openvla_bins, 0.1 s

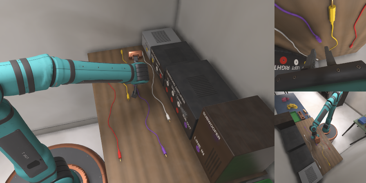R -10 -58 1079, -7 7 99, -99 8 -7, 27. Camera 1580, 0 -69 -72

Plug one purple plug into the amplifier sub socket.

128 129 129 128 128 128 63
